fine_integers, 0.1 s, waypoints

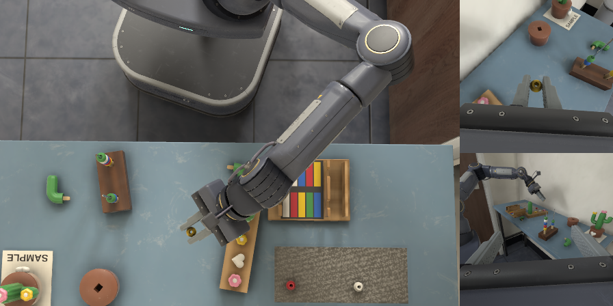R 356 -316 277, 34 93 -11, 94 -33 11, 110. L 617 243 169, 56 -46 -69, -63 -77 0, 19. Base. Camera 604 321 1434, -12 -5 -99, -34 94 0
35644,-31561,27688,-15186,-11910,-14668,11000,61658,24343,16865,25142,-8953,10683,1882,0,0,0

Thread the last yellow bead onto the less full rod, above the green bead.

35638,-31536,27695,-15178,-11917,-14677,11000,61589,19352,18183,24882,-9347,10571,1568,-35,8,1
